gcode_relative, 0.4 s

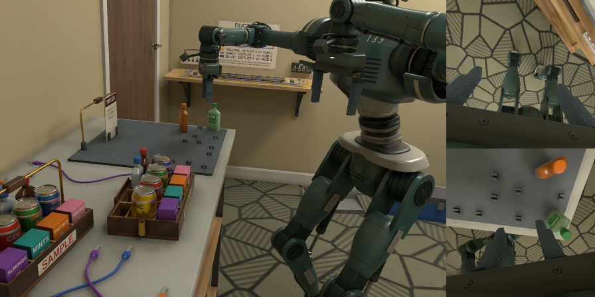R 372 -411 982, 0 1 -100, -24 -97 -1, 45. L 321 145 1092, 0 0 -100, 0 -100 0, 110. Base. Camera 995 818 1304, -47 -81 -35, -88 48 6

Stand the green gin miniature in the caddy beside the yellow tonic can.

M100 (base) -54.8 -46.2 -0.1
